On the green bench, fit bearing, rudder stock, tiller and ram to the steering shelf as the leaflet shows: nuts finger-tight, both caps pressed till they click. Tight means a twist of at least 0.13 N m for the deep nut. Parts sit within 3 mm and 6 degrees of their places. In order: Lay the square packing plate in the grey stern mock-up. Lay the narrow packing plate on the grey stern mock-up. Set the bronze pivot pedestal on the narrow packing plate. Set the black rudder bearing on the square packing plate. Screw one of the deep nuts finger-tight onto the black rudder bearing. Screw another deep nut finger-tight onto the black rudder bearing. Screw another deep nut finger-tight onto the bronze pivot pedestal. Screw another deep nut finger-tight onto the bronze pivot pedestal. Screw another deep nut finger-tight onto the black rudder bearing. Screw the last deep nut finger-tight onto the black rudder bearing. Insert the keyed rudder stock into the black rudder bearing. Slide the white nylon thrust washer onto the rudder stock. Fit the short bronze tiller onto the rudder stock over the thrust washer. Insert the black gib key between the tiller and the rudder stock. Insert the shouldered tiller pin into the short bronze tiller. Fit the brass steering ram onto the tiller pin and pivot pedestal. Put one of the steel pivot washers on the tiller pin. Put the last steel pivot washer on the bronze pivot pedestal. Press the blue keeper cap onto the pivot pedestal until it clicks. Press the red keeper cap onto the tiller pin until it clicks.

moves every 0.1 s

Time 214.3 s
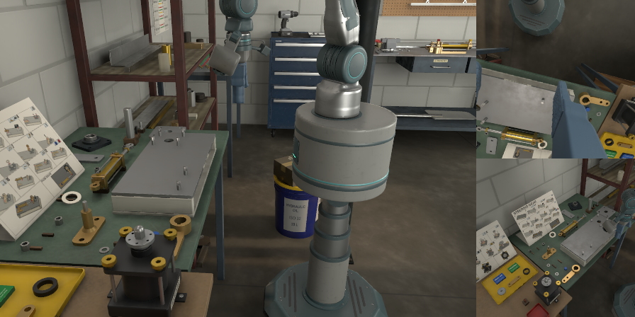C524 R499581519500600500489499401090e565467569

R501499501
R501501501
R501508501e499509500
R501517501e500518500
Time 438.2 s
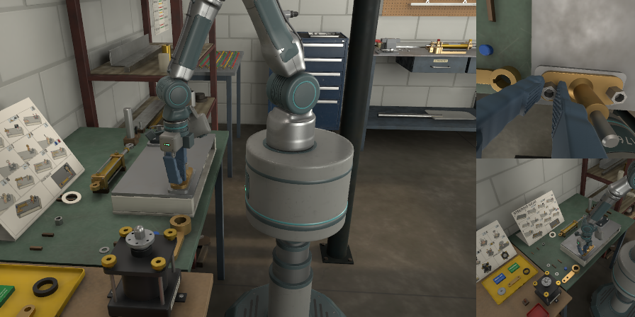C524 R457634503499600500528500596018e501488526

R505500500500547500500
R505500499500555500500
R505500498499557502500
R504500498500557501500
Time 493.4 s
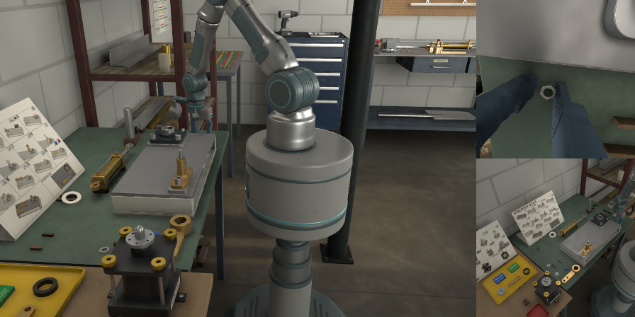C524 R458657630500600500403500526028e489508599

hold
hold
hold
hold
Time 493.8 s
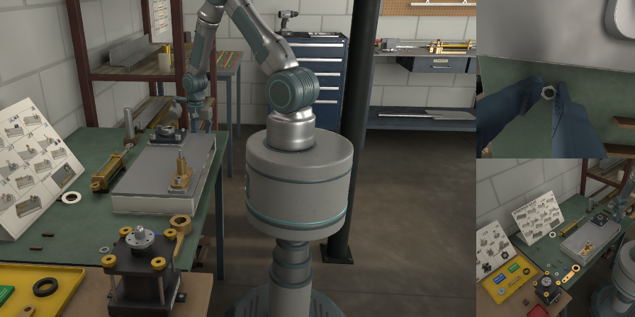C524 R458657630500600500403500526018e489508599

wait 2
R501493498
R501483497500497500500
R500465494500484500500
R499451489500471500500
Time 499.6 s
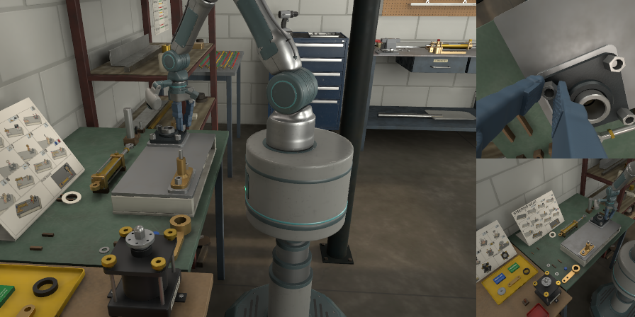C524 R444632607500600499423499436018e495493576

R498501503501558499500
R500500503501558499500
R501500502501558499500
R502500502501557499500
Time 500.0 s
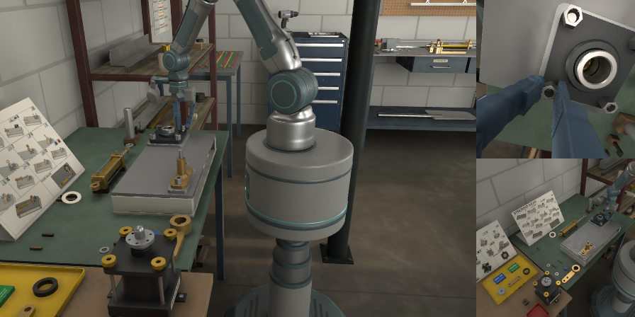C524 R444632609499600499402499518018e495493577

R503500502501557498500
R503500501501558498500
R504500501501558498500
R504500500501558498500
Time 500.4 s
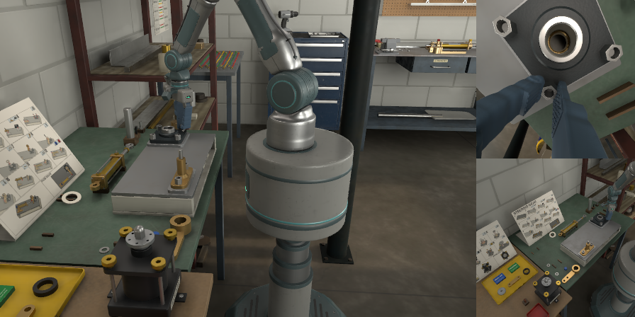C524 R445632610499600500450500587018e496493578

R504499499500558498500
R504498498500557499500
R504496498500553499500
R502496498500534499500
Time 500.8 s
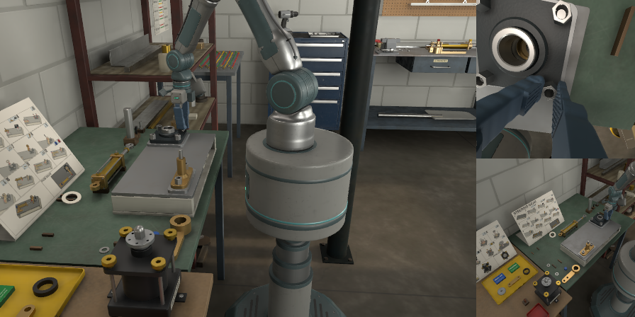C524 R447632610499600501527500596018e497493577

R501496498
hold
hold
R501498499500500500500
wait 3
R501499499500500500510
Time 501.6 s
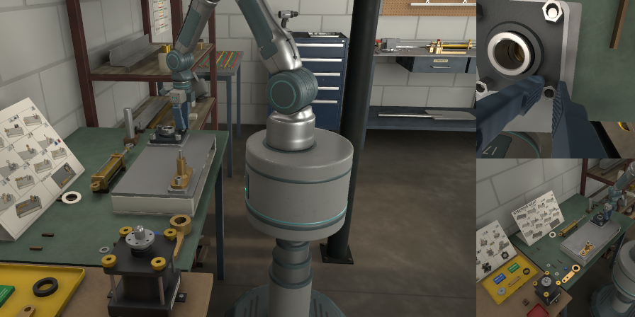C524 R447632610499600501531500595018e497493577

hold
hold
hold
R499499499499491500500
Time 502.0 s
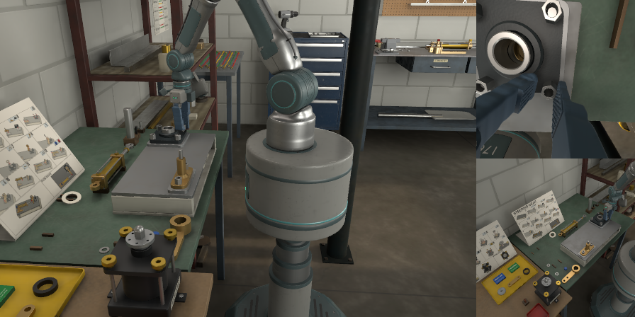C524 R447632610499600500530500595027e497493577

R496499501499469500500
R495498502499450500500
R495496500500443500500
R495495498500442500500
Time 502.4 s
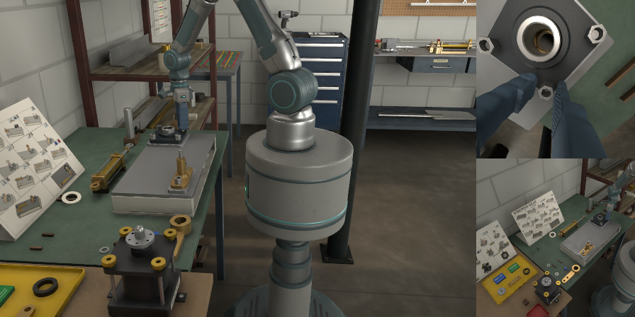C524 R445632611500600500458501591028e495494578

R496496495500442500500
R497498494499443501500
R498498494499443501500
R499498493500443501500
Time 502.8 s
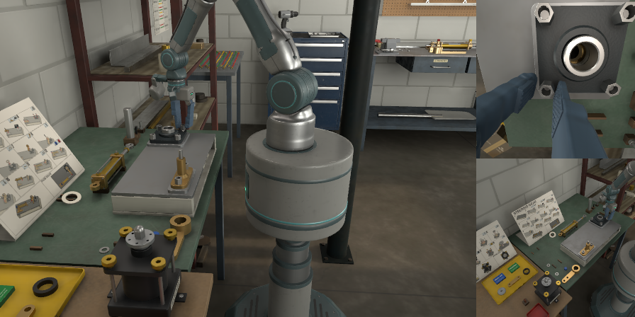C524 R443631609501600500404501526028e495493577

R500499492500443500500
R502499493499443500500
R503499494499443500500
R504498494499443501500
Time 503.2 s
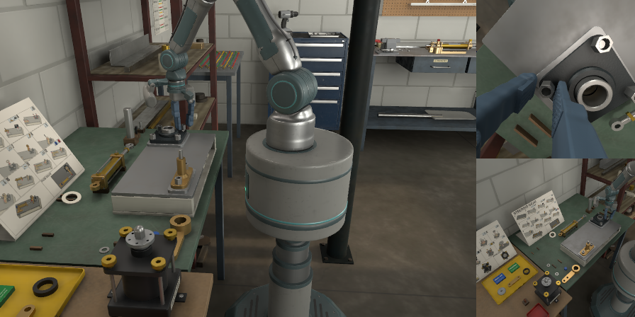C524 R444631606501600500418501443028e495493575

R505498494499442501500
R506499496499442500500
R507499497500443500500
R507499498500443500500
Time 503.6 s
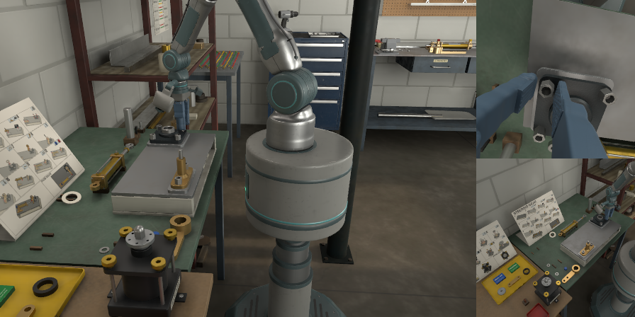C524 R446631605500600501491501400028e496492574

R507499499499443500500
R507499501499443500500
R506499503500443500500
R505499503500442500500
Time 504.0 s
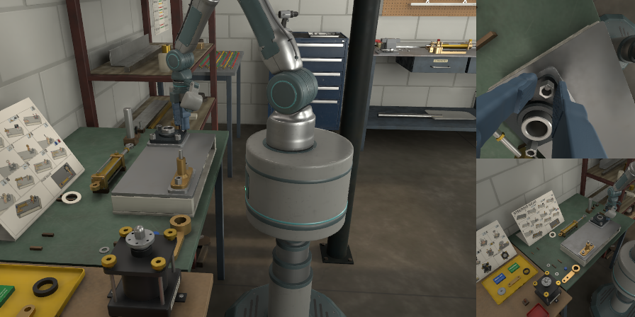C524 R448631606500600501570501429028e498491574

R505501504499442500500
R503502505499443500500
R500501505500443500500
R498499503500452500472
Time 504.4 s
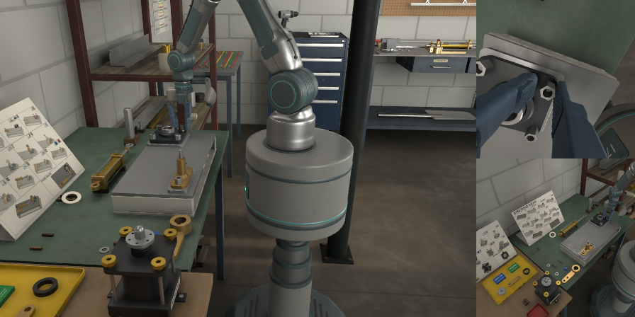C524 R449632608500600500600500506028e497492576

R499499501500474500500
hold
hold
hold
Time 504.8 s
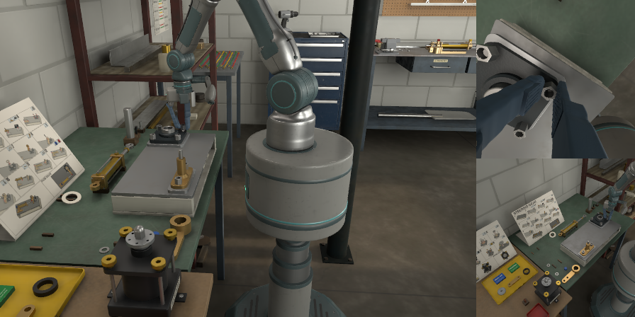C524 R448632608500600500598500520018e497492577

R500500499500500501500
hold
hold
R501499497501524501500
R501499495501549501500
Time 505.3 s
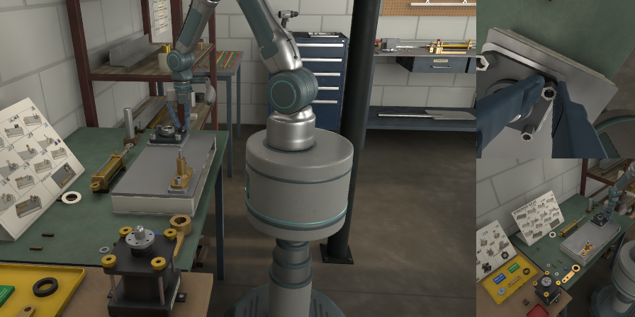C524 R448632608500600500600500506018e497492576

R500499494501558500500
R499499495500557500500
R498499495501557500500
R498499496501558500500
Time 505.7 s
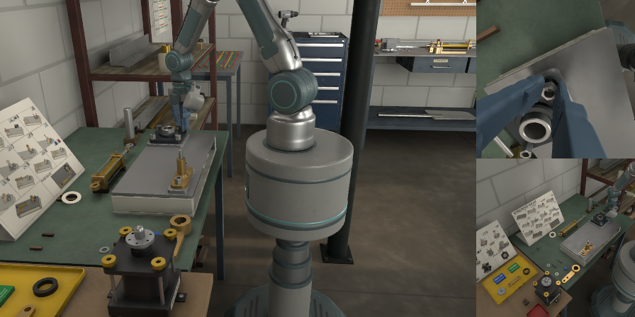C524 R448632606501600500560500420018e497492575

R497499497501558501500
R497499497501557500500
R497499498501557500500
R497499499501557500500
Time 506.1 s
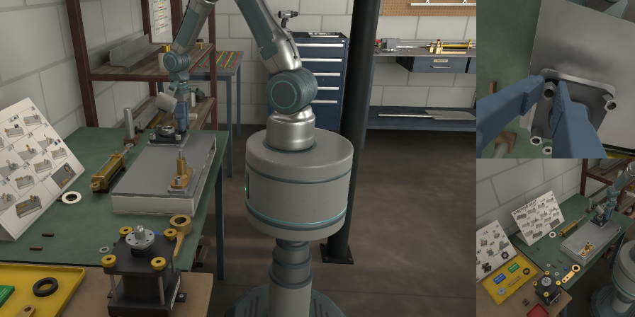C524 R446632606500600500478500403018e496492575

R497499500501558500500
R497499501502558500500
R498499502502557499500
R499499502501557499500
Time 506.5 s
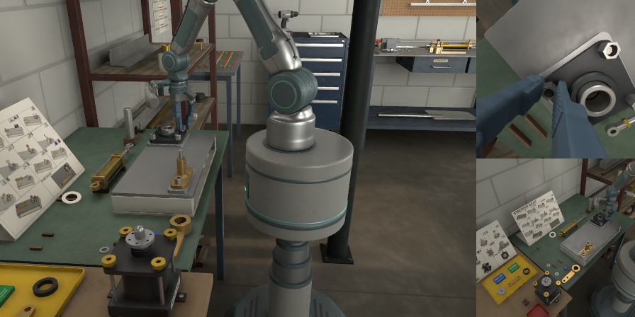C524 R444632607500600499416500445018e495493576

R500499503501558499500
R500499503501558499500
R501499503501557498500
R502499503501557498500
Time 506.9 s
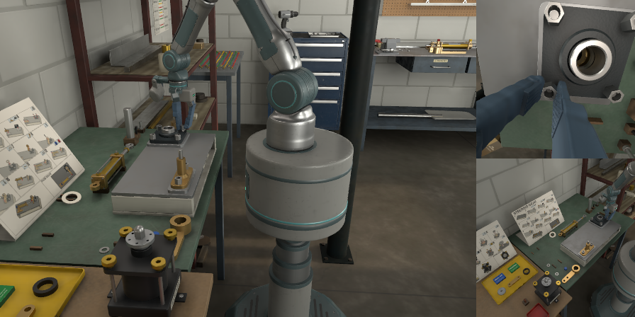C524 R444632609499600499408500539018e495494577

R503499502501558498500
R504499502501558498500
R505499501501558498500
R505499500500557498500
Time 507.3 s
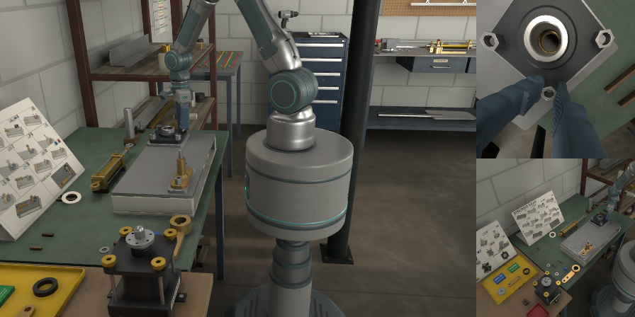C524 R445632610499600500472500596018e496493578

R505499499500557498500
R505499498500554499510
R504499499499534499500
hold
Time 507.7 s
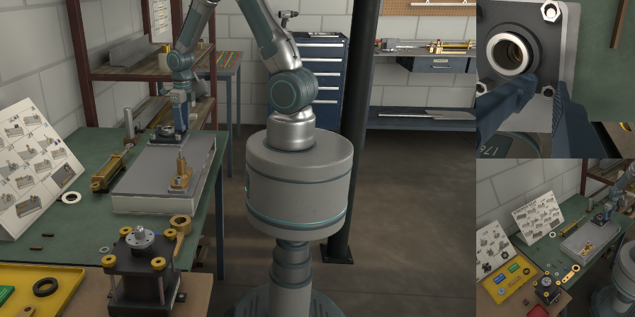C524 R447632610499600500532501595027e497493578

R500499500500501499500
hold
hold
R500499499
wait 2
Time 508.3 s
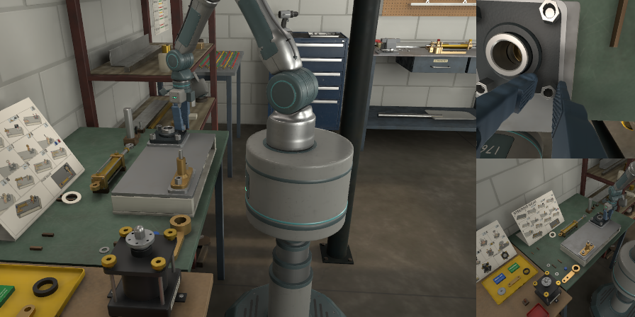C524 R447632610500600499533501594027e496493578

R498499501500475500500
R496499502500451500500
R495497500500442501500
R495494498499442501500
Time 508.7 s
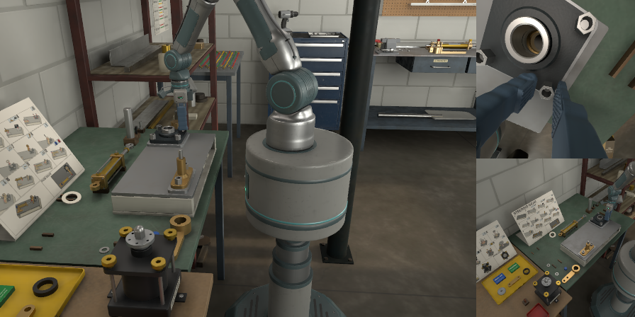C524 R446633611500600499487501599028e495494578

R495495496500442501500
R496497495500442501500
R498498493500443500500
R499499493499443500500
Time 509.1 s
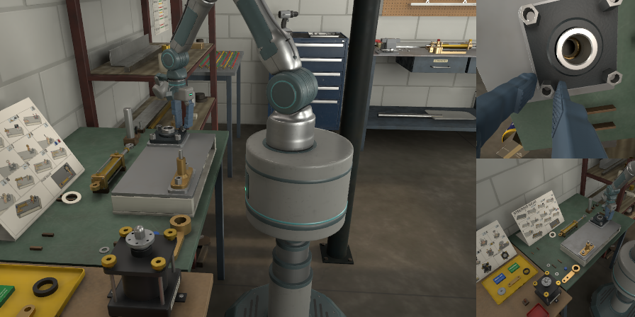C524 R443631609501600500410500544028e495493577

R500499493499442500500
R501499493499442501500
R502498493499443501500
R504498494500443501500
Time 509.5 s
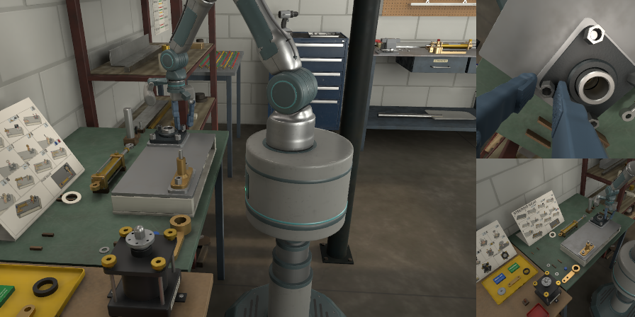C524 R443631606501600500409500459028e495493575

R505499495500442500500
R506499495499442500500
R506499496499443500500
R507499498499443500500
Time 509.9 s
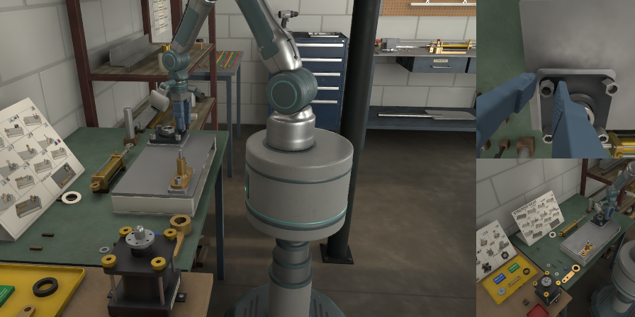C524 R445631605500600500473500404028e496492574

R508499499500442500500
R508499501500442500500
R506498502499442500500
R505499503499442500500
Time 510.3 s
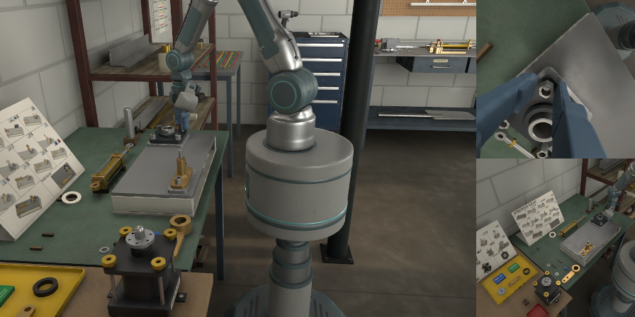C524 R448631605500600500557500418028e498491575

R505502504500443500500
R504504504500443500500
R501502505500442500500
R498500505500446500472
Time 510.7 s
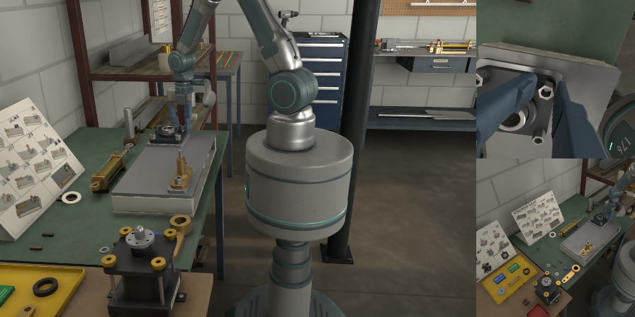C524 R449633608500600500600500492028e497492576

R498499502500467500500
R500499499500489500500
hold
R501499498500500500500
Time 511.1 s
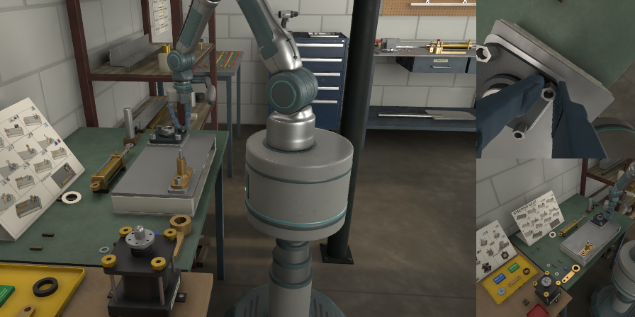C524 R448633609500600500598500521018e497492577

hold
hold
hold
R501499496500525501500
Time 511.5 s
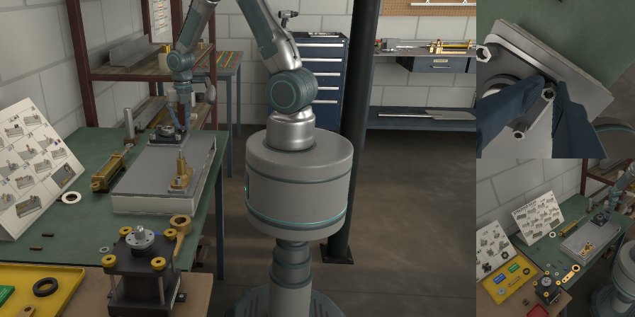C524 R448633609500600500599500517018e497492577

R501499494501549501500
R500499494501557500500
R499499494500558500500
R498499494500559501500
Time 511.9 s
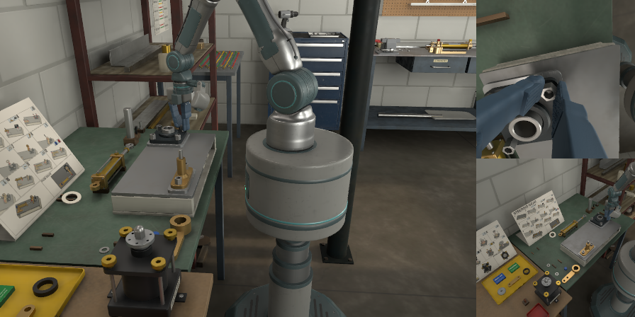C524 R448633607500600500577500436018e497492576

R497499495501559500500
R497499496501558500500
R496499497501558500500
R496499498501558500500
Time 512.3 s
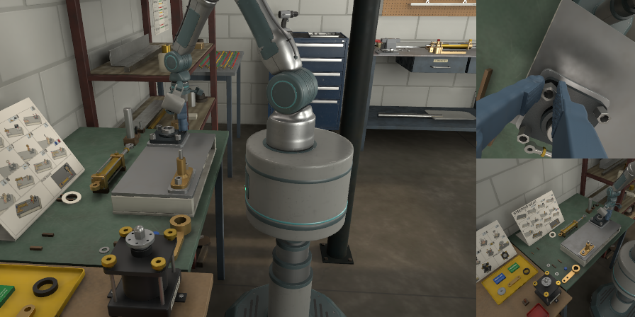C524 R446633606501600500500500400018e496492575

R496499499501558500500
R496499501502558500500
R497499502502558500500
R497499503501557499500
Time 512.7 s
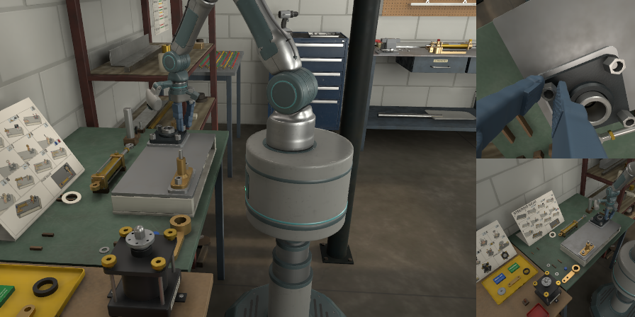C524 R445633606500600499423500436018e495493576

R498499503501557499500
R499499504502558499500
R500499504502558499500
R502499504502557499500
